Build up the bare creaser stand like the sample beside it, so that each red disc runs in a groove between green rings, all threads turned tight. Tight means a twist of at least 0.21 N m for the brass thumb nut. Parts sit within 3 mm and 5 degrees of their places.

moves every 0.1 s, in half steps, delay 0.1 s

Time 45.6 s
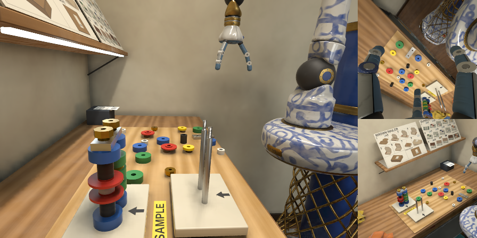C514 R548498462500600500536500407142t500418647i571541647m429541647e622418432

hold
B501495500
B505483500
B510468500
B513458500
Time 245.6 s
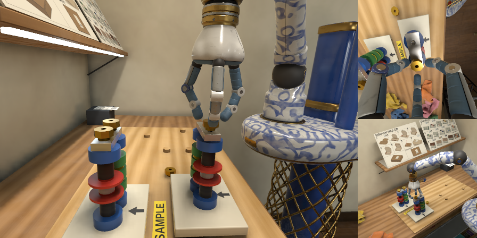C514 R517520340500600500588500453038t500473647i523513646m476514647e568438401

R500500500500390500500
R500500500500388500500e487500510
R500502500500390500500
R500506500500396500500t500503500i498499501m502499500
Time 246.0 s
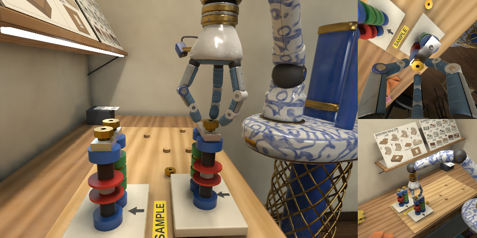C514 R517520340500600500595500532038t500473647i523513646m476514647e564438404

R500514500500434500500t500503499i497498499m504498498
R500518500t500506498i493496497m509495497
R500512500500496500500t500504500i497498500m504498500
Rt500508501i494496501m506496501
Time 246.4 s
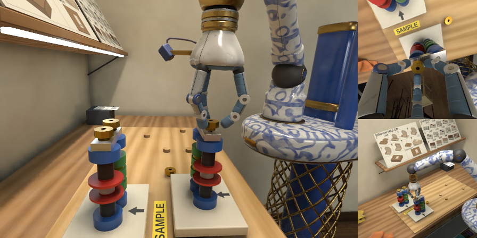C514 R517522340500600500567500574031t500476646i520512645m480511645e562439405

Rt500499500i500500501m499500500
R500502500t500501498i495497497m505497497
R500502500t500505496i490494494m510494494
R500500500500508500500t500507497i489494494m511494494
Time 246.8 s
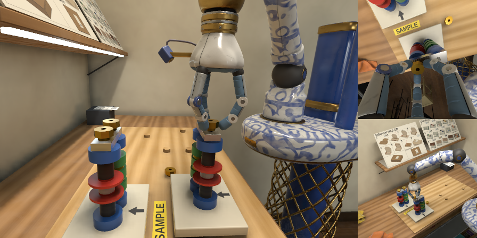C514 R517523340500600500568500574027t500479646i519511646m482510646e562439405

R500498500500546500500t500508497i488493494m512493494
R500498500500586500500
R500498500500606500500i488494495m511493495
R500498500500610500500e521500482
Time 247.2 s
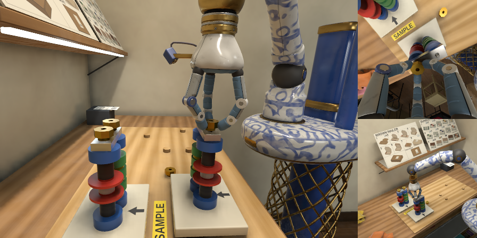C514 R517523340500600500588500548024t500480645i518510645m483510645e563439404

R500498500500612500500i488495495
R500498500500612500500
R500500500500612500500
R501500501500610500500
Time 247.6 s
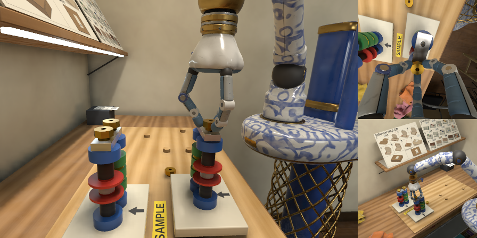C514 R517523340500600500595500468024t500480645i518510645m483510645e567439400

R501498501500612500500
R501498501500612500500
R501498501500612500500
R501498501500612500500e523504480
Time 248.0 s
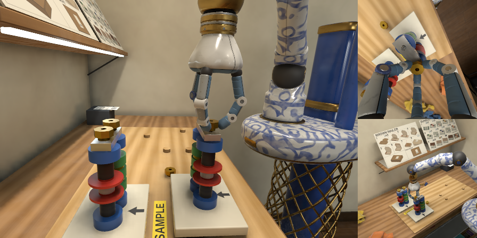C514 R516523340500600500542500409024t500480645i517510645m483509645e570439398

R503500500500610500500
R503498500500610500500
R503498500500612500500
R501498499500612500500
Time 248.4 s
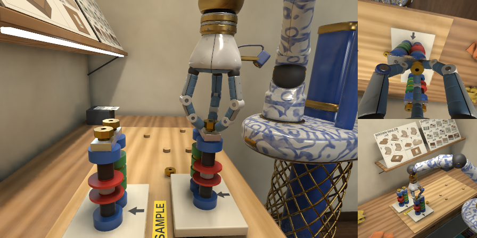C514 R516523340500600500462500407024t500480645i517510645m483509646e574440394

R501498499500610500500
R501498499499612501500
R501498499499612501500e523508480
R501498499500610500500
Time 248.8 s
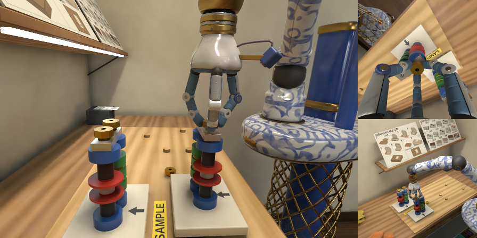C514 R516523341500600500406500465024t500480645i517510645m482509646e577441391

R503498497500612500500
R501498499499610501500
R501498499499610501500i491494495m513493493
R501498499499612501500
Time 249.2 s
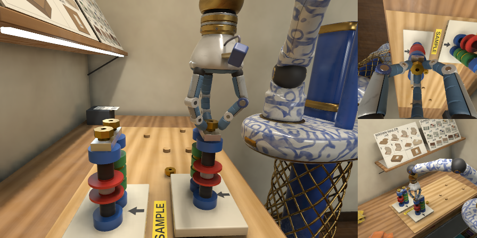C514 R516523341500600500410500544024t500480645i517511645m482510646e581444387

R501498499500612500500e520518477
R500498497500612500500
R500498497499612501500
R500498497499612501500
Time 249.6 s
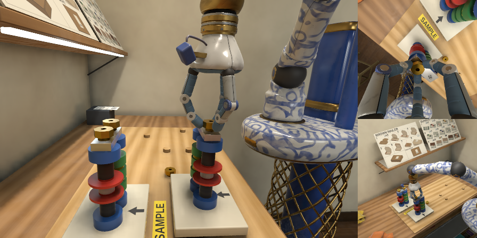C514 R517524341500600500471500596024t500481645i518510646m483511645e584447383

R499498499500612500500i488494495m511492494
R499498499500604500500
R500498500500566500500e511516486
R500498500500524500500
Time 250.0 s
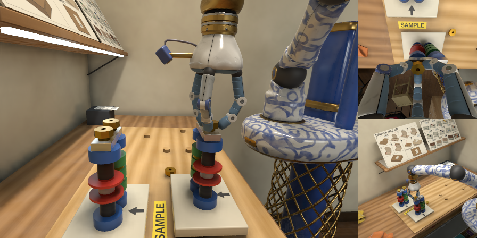C514 R517524340500600500549500587024t500481645i518510646m484511645e587450379

hold
hold
R500496500t500505498i490496496m508494496
R500494500t500502500i497499499m503498499
R500486500t500499500i501500500m499500500
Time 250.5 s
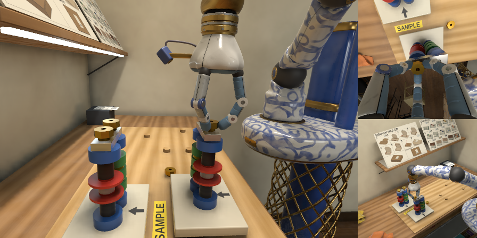C514 R517523340500600500558500581024t500481645i518510646m484510645e588452378

R500480500500492500500t500499500i501501500m499501500
R499484501500454500500t500498499i501500499m498501499
R499492501500414500500t500497500i502501500
R500496500500394500500t500496500i503502500m496502500
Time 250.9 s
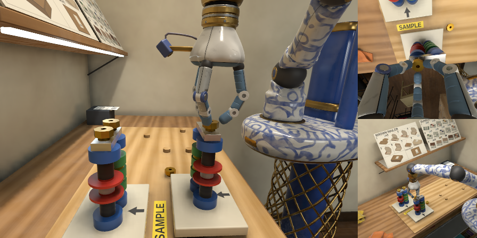C514 R517521340500600500547500588027t500479645i520511646m482511646e587450380

R501498501500390500500t500496501m496502501
R500500500500388500500t500497501i502501500m496501501
R500500500500388500500t500498501e487488516
R500500500500388500500
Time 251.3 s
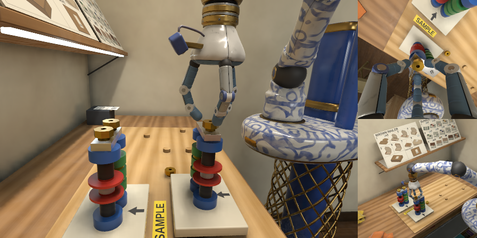C514 R517520340500600500469500595035t500475646i522513646m478513646e584445384

R500498500500388500500
R499498501501390499500m499501501
R499500501500390500500
R500500500500388500500
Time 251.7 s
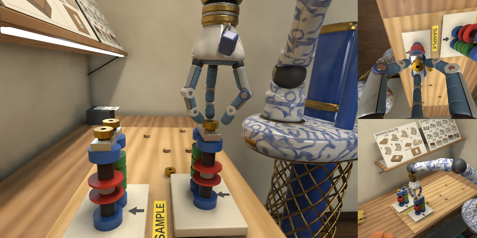C514 R517520340500600500409500542036t500474646i523513646m477513646e581443388

R501498501500390500500e487492513
R500500500501388499500
R500500500501388499500
R500500500500388500500
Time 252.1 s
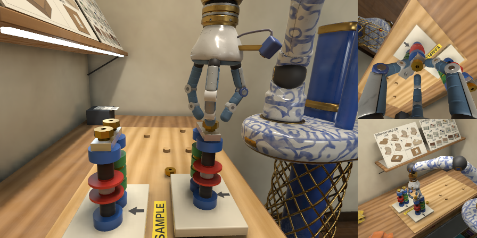C514 R517520340500600500407500462037t500474646i523513646m476514647e578441391

R501498501500388500500
R501500501500390500500
R500500500500390500500
R499500501500390500500e487498510
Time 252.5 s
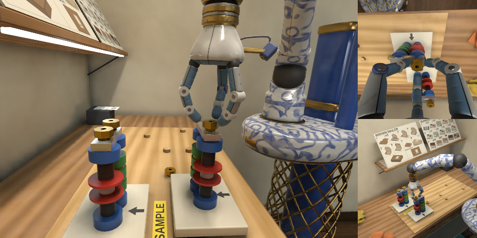C514 R517520340500600500465500406037t500474646i523513646m476514647e574439396

R500498500501388499500
R500500500501388499500
R500500500500390500500
R500500500500390500500
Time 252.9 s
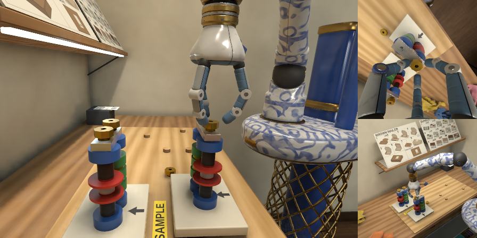C514 R517520340500600500545500411037t500474646i523513646m476514647e571439398

R500498500500388500500
R500500500500388500500
R500500500500390500500e490498510
R500500500500388500500
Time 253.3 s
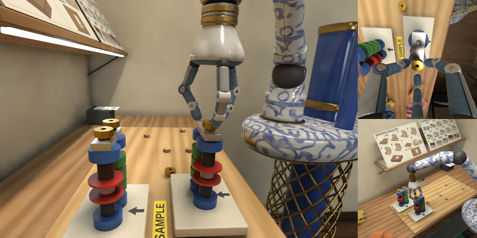C514 R517520340500600500596500471037t500474646i523513646m476514647e567438401

R500500500500388500500
R500502503500388500500
R501506501500396500500t500502501i498499501m503498500
R500512500500436500500t500502499i497498499m504497498
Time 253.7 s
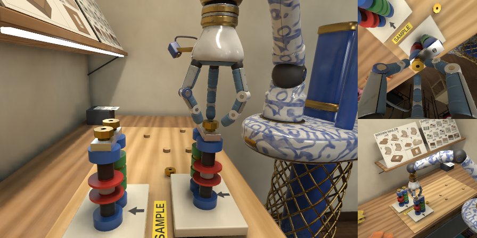C514 R517520340500600500586500551037t500474646i523513646m476514647e564438404

R500518500500476500500t500501500i499500500m502499500
R500514500500496500500t500505500i495497500m505497500
Rt500507501i494497501m506497501
Rt500503499i495497498m505497498
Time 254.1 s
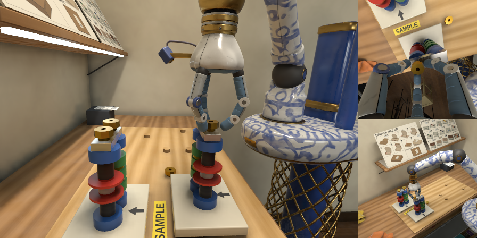C514 R517523340500600500568500574031t500476646i521512646m479512647e562439404

Rt500506497i491495495m508495495
Ri491495495m508495495
R500498500500508500500t500507497i490494496m509495496
R500498500500546500500
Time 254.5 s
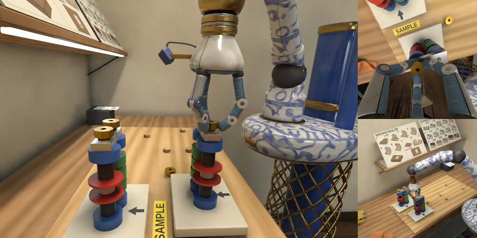C514 R517524340500600500568500574024t500480646i518510646m483509646e562439404

R500498500500586500500m508496497
R500498500500606500500t500507497i489495495m509495496
R500498500499612501500t500508497i488494495m510495496e523498483
R500498500499612501500t500510497i486493494m511494495
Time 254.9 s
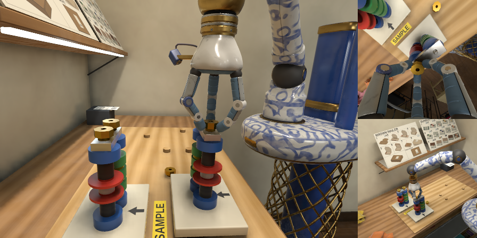C514 R517524340500600500595500530024t500480646i518510646m483509646e564439403

R500498500500612500500t500510496i486493493m512494494
R500498500500612500500
R501500501500610500500
R501498501500610500500
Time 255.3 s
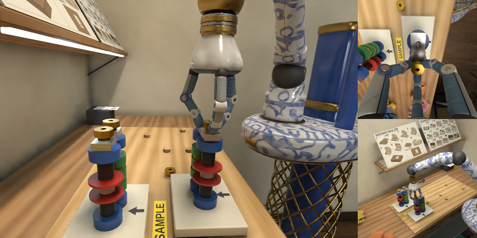C514 R516524340500600500586500450023t500480646i518509646m484509646e568439400

R503498500500610500500
R503500500500610500500e521504482
R503500500500612500500
R503498500500612500500
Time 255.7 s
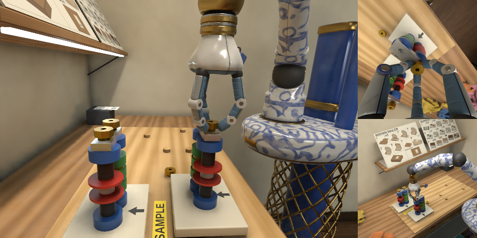C514 R516524340500600500522500403023t500480646i517510646m483509646e571439396

R501498499499612501500
R501498499499610501500
R501498499500610500500
R503500497500612500500e521510479
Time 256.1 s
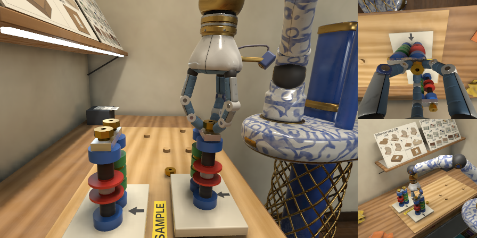C514 R516524341500600500444500417023t500480646i517510646m483509646e575440393

R503500497499612501500
R503498497499612501500
R501498499497610500500
R500498497499612501500i488491494
